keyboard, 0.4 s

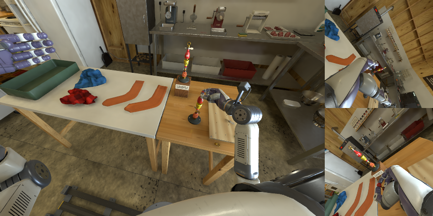R 190 378 460, -85 23 46, 50 16 85, 3, tips 18 34 106, 18 59 107, 6 44 67, -10 41 59, -21 40 54. L -293 87 283, 97 -7 23, 22 -20 -96, 96, tips 15 12 123, 21 -106 124, 4 -106 125, -13 -107 122, -28 -104 102. Camera 1387, 0 73 69, 100 0 0

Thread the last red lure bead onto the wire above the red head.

R> f17 x1 thumb 0 -3 1 index 0 3 1
